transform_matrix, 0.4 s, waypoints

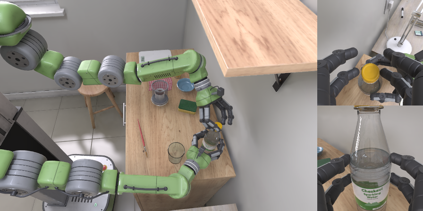R 790 35 120, 58 81 -13, 81 -58 0, 56, tips 18 -35 146, 18 37 147, -18 38 147, -18 -36 146. L 798 33 239, 46 -66 -60, -82 -57 0, 39, tips 18 28 147, 18 -27 146, -18 -26 146, -18 25 146. Camera 591 -348 852, -3 60 -80, 100 5 0
right matrix: 0.072 0.814 0.576 0.790 0.103 -0.580 0.808 0.035 0.992 0.001 -0.126 0.120; gripper: 0.056; thumb: 0.018 -0.035 0.146; index: 0.018 0.037 0.147; middle: -0.018 0.038 0.147; ring: -0.018 -0.036 0.146
left matrix: 0.343 -0.820 0.458 0.798 -0.493 -0.572 -0.656 0.033 0.800 -0.001 -0.601 0.239; gripper: 0.039; thumb: 0.018 0.028 0.147; index: 0.018 -0.027 0.146; middle: -0.018 -0.026 0.146; ring: -0.018 0.025 0.146

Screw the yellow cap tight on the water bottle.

right matrix: 0.071 0.814 0.576 0.790 0.102 -0.581 0.808 0.036 0.992 0.002 -0.124 0.121; gripper: 0.042; thumb: 0.018 -0.032 0.145; index: 0.018 0.032 0.146; middle: -0.018 0.033 0.146; ring: -0.018 -0.030 0.145
left matrix: 0.504 -0.367 0.782 0.797 -0.201 -0.930 -0.306 0.036 0.840 -0.003 -0.543 0.239; middle: -0.018 -0.028 0.147; ring: -0.018 0.027 0.146
